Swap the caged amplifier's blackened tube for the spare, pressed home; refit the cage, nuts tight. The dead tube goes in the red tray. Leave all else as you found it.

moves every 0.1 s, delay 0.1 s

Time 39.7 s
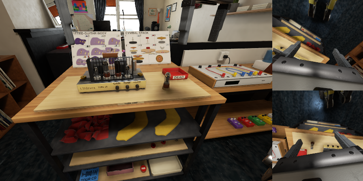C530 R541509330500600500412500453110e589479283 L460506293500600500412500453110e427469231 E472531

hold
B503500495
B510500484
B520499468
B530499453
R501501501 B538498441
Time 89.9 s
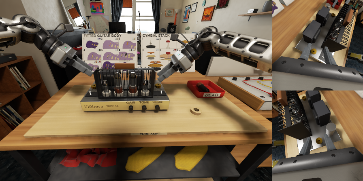C530 R523548362430571510514500599043e591520292 L454542360567571523533500406042e391509280 E503530

L501518503
hold
R500500500 L500500500
R500500500
L500500500500499500500
hold
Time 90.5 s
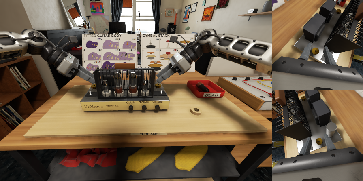C530 R523549362430571510515500599043e591521292 L455549361566571526536500407042e390512280 E503530

R500505500500500500497 L500504500500500500497
R499513501 L500513501
R499519501 L500519502
R499518500 L499518501
R500513500501500500496 L499513500501499500496
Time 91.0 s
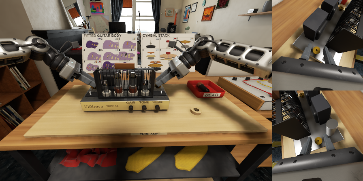C530 R523554363430571510515500599040e592523292 L455554361566571526537500407039e390514281 E503530

R500507500 L500507500
R500503500500500500500 L500503500
hold
hold
hold
R500500500500500500464 L500500500500500500465
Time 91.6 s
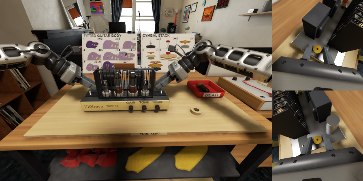C530 R523557363430571511515500599036e592525292 L455557361566570527538500407035e389515281 E503530

hold
hold
hold
R500496499500499500500 L500496499
R500489498500498500500 L500489499500498500500
R500484494500496500500 L500484495500496500500e498488492
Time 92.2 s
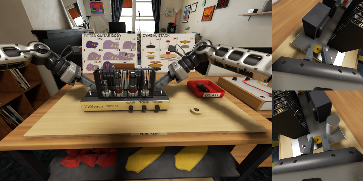C530 R523557363430571510514500599026e592525292 L455557361566570527538500407025e389515280 E503530

R501485486500494500500 L500485486500493500500e493487485
R502489479500492500500e509493493 L500489479500492500500
R502495475500491500500e512495491 L499496476500492500500
R502501477500493500500 L499501478499493500500e486505481
R501504483500495500500 L500504483499495500500e489509487
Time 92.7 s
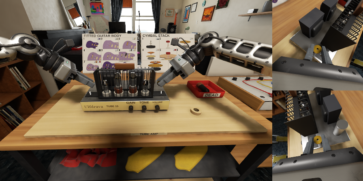C530 R524551354429571502503500600026e595522290 L454551353562570535548501413025e384511272 E503530

R501504490500496500500 L500505490
L500503496500499500500
R500501499
hold
hold
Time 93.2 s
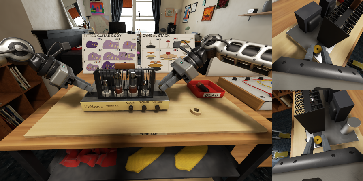C530 R524552349429571498497499600026e598523288 L454552348560571537553500415025e381513268 E503530

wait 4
L499501501
R500501500 L498502501
R500502500 L499502500
R500503500 L500503500
R500503500 L500504500
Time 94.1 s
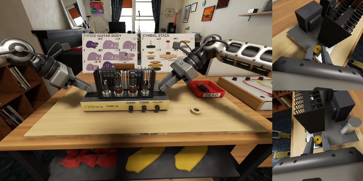C530 R524553349429571498497500600026e598523288 L454553349560571537553500415025e381514268 E503530

R500504500 L500503500
L500502500
hold
hold
hold
R500503500 L500503500
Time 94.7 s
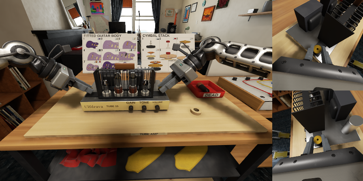C530 R524554349429571498497500600026e598523288 L454554349560571537553500415025e381514268 E503530

R500506500500501500500 L500506500500501500500
R500505500500507500500 L500505500500506500500
R500501501500513500500 L500502500500512500500
R500501501500515500500 L500502499500515500500
R500501501500515500500 L500502499500516500500
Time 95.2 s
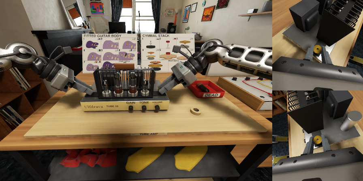C530 R524556350430571507510499600026e601524286 L454555348564570530542500409025e381516270 E503530

R500501501499515500500 L500502500500516501500
R500501501499514500510 L500502500500515501510
R500501500500509500504 L501502500500509500505
hold
hold
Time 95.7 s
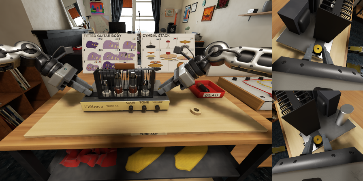C530 R524556350433571523532500595030e606521281 L454556348570570515521500402030e384518275 E503530

R499499500
R493501500 L506501504500501501500
R490502499499500500500 L508502506
R504502494 L494502502
R520502491 L476502497
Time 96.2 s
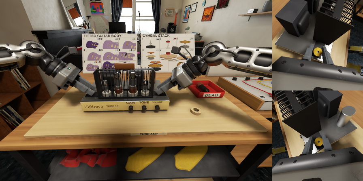C530 R522556350433571523532500595030e605521282 L456556349569571514520500402031e386517277 E503530

R520502495 L479501493
R508501504 L493500492
R490500512 L515500496e502495501
R476501510 L527500502e510491511
R479500505 L522500507
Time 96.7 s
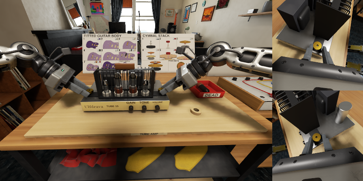C530 R525557351433571521531501595031e606522281 L454557347569571516521501402031e383518274 E503530

R493500496e500494498 L507500508
R511499489 L486500503
R525500489 L473500497
R521500495 L477500492
R508500505 L493499492
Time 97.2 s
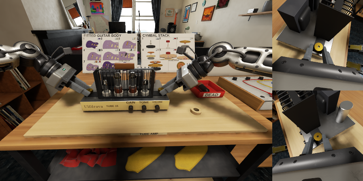C530 R526556349433571523532500595031e607520279 L452557348569571514520499402030e384518275 E503530

R489500511 L515500496
R475501510 L528500503
R479500504 L523500507
R492500495 L507500507
R511500490 L486500503
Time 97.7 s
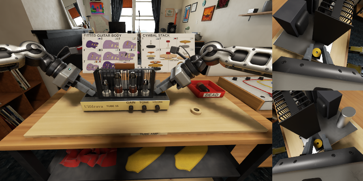C530 R521556351433571522531501595030e603520283 L457556349569571514520500402030e385517276 E503530

R524500489 L473500497e491503488
R521500495 L477500493e490502486
R508500505 L494499492
R489500512 L515500496
R476500511 L528500503
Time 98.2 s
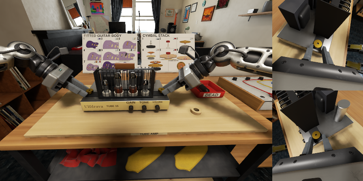C530 R528556349433571522531500595030e608522279 L450556347569571515520500402030e383518273 E503530

R479500504 L523500507
R493500496e500493498 L507500507
R511500489e512497488 L486500503
R524499489 L473500497
R521500495 L477500493
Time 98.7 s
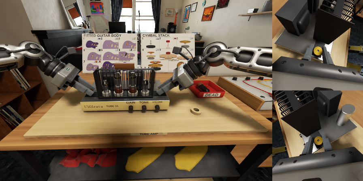C530 R523556350433571522532500595031e605520281 L456556349569571513520500402031e385517276 E503530

R508500504 L493500492
R489500511 L515500496
R475500511 L527500503
R479500505 L523501507e512492514
R493500496 L507501508
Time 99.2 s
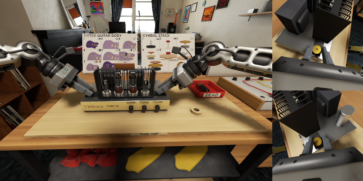C530 R522556351433571521531501595030e604521282 L457556348569571515521501402030e384518275 E503530

R512500489 L486500503
R525499489 L473499497
R521500495 L478499493
R507500504 L494499491501500500500
R489500511 L515500496
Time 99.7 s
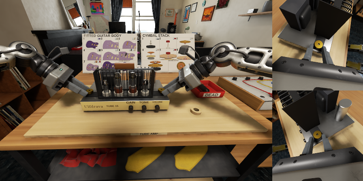C530 R528556349433571522532500595030e608521279 L450556347569571514520500402030e383518274 E503530

R475500510 L527500503
R479500505e488493509 L523500507
R492500495 L507501507
R511500489 L486500503
R525500489 L473500497
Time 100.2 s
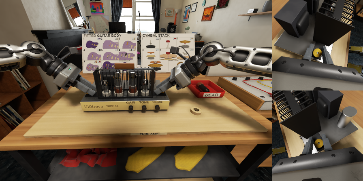C530 R522556350433571522532500595031e604520283 L457557349569571514519500402030e386517277 E503530

R521500495 L477499493
R508500504 L493499492
R489500512 L515500496e503494502
R475500511 L527501503e510492512
R479501504 L522501507e511494514
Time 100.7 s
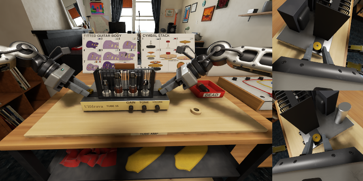C530 R525556351433571521531501595031e606521281 L454556347569571516521501402031e383518273 E503530

R493501496 L508501507e507498509
R511500489 L486500503e498502498
R524500489 L473500497
R521500495 L477500493
R508500504 L493499492
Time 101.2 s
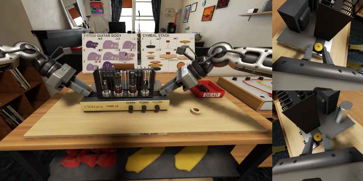C530 R527557348433571523532500595030e607521279 L451557348569571514520500402030e384518275 E503530

R489500511 L515500496
R475500511 L528500503
R479501504 L523501506
R492500495 L507501507
R512500489 L485500503
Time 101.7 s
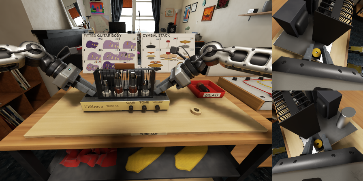C530 R521557351433571521531501595030e603520283 L458557348569571514520501402030e385517276 E503530

R524500488 L473500498
R519499490 L477499498
R507499495 L489499501
hold
R499501498
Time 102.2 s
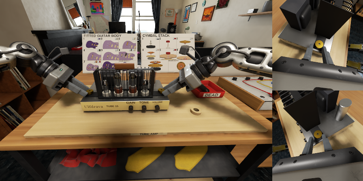C530 R528556348433571523532500595030e609521278 L450557348569571514519500402030e383519274 E503530

hold
R499501499 L499499501
R500500504 L500499496500497500500
R499500509e494497505 L504500493500495500500
R487500512 L517500497e502493500
R475500511 L527500503500499500500
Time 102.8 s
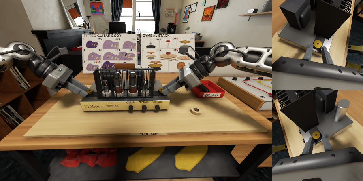C530 R528556350433571521531501595031e608521279 L451556347569571517524501403031e382519272 E503530

R479502504 L522501507500499500500
R493501496 L506501509500497500500
R511499489 L486500503
R524499489 L473500495
R521500495 L479499491500497500500
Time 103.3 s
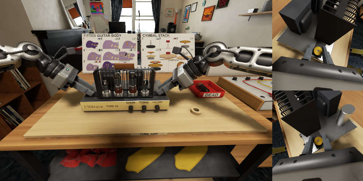C530 R524556349433571522532500595031e605520281 L454557348568571519527500404031e384517275 E503530

R508500504 L495499491500496500500
R490500511 L515500498
R475501511 L526501506500499500500
R479500505 L521504509499499500500
R492500496 L506502508499497500500
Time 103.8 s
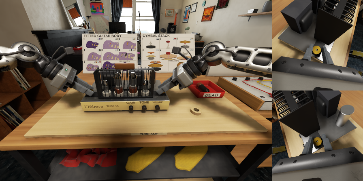C530 R522557351433571521531501595030e604521282 L456556348567571523532501405030e383517273 E503530

R511500489 L486500502e496500494
R525500489 L474500493e489504484
R522500495 L479500489500497500500e488504481
R509500504 L494499490500496500500
R490500511 L515499499500497500500
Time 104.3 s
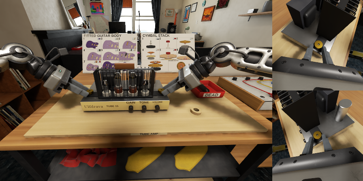C530 R528556349433571522531500595030e608521279 L450556346566571526537500407030e381518269 E503530

R475500510 L526501508
R479501505 L520501511500499500500
R491501496 L506501510500498500500
R510501489e511497489 L486500501500498500500
R524500489 L474500491
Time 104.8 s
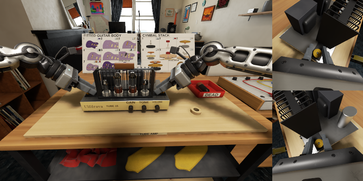C530 R521556350433571522532500595031e604520283 L457556350565571529540500409030e383515273 E503530

R523500495 L479500488500497500500
R510499504 L494499490501495500500
R490500511 L514500499
R476501510 L524501509500498501500
R486501505 L515504507498493501500
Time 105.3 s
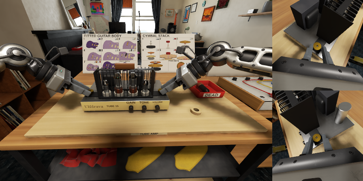C530 R525556351433571521531501595030e606521281 L454556348563570534546502411031e380518267 E503530

R502501498 L500502502499488500500
R507500496 L494501498499491499500
R503500497 L496500499
L499500500500499500500
L500500500
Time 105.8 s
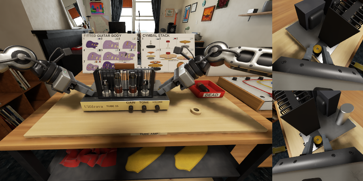C530 R524556350433571522531501595030e605520281 L454556348559571540557500418030e380515267 E503530

hold
R500500501500500500470 L500501500500501500471
L500500500
R500500500
hold
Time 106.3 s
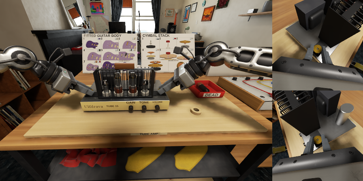C530 R524556350433571522531501595025e605520281 L454557348558570540557501418026e380516267 E503530

R500500500500502500500 L500500500500501500500
R500500501500508500500 L501500499500508500500
R500500501500515500500 L501500499500516500500
R501500501500520500500 L501500499500520500500
R501500501500521500500e502479490 L501500499500520500500
R501500501500521500500 L501500499500519500500
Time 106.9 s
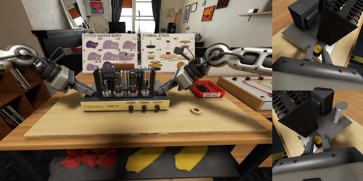C530 R524556350438571533548500588026e607517279 L454557348565571529541500409026e381517270 E503530

R501500501500521500500 L501500498500519500500
R501500501499520500500 L500500498500520501500
R502500500499519501500 L500500498500519501500
R501500500500512501500 L501500499500512500500
hold
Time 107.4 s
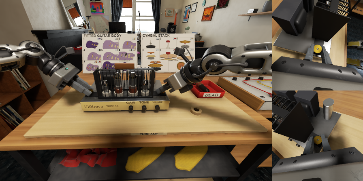C530 R524556351452571552573500568026e604505275 L454557348570571507510500400024e387519279 E503530

L501500499501502500500
hold
hold
R500500500499508500500
R501500501499515500500
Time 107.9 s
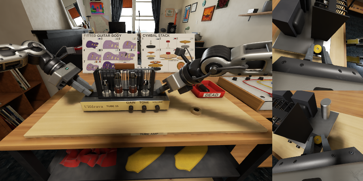C530 R525556351456570556579500562025e604504275 L454557348571571503504500400024e387519280 E503530

R501500501500517500500e485482501
R501500500500517500500
R502500500499518500500
R502500500499518500500
R501500500500512500500
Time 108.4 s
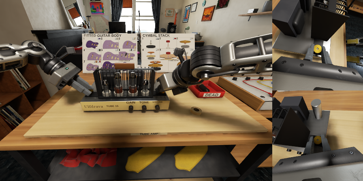C530 R525556351475571566593500536024e597497276 L454556348571571503504500400024e387519280 E503530

R501500499500506500500
hold
hold
R501500499500502500514 L501500499500501500514
hold
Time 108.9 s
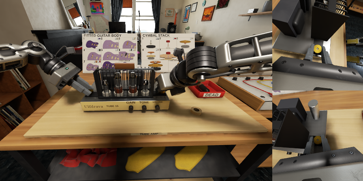C530 R525556351479571567595500530027e595495277 L454556347571571502503500400024e387519280 E503530

L500500500
hold
R500493499 L496491500500500500528
R501481496 L491474499e500489496
R507471492500500500528 L482462493
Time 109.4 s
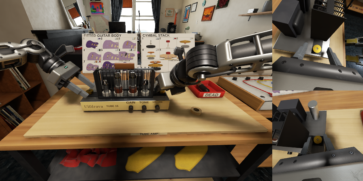C530 R525554350480571568596500529038e595495277 L453554347571571502503500400066e387519280 E503530

R516469489 L472461484
R524471488e520496474 L468467479
R529473488e523499472 L472474480
R529478489 L481483486
R523484492
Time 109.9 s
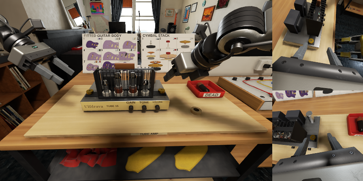C530 R537539345480571568596500529066e603492265 L440536339571571502503500400066e382515271 E503530

R514490495 L498499500
R506495498
hold
hold
hold
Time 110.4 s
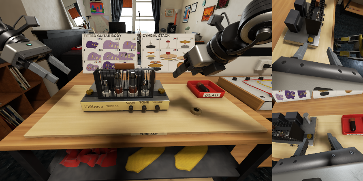C530 R542535343480571568596500529066e609494260 L438535338571571502503500400066e382515270 E503530

hold
hold
hold
hold
hold
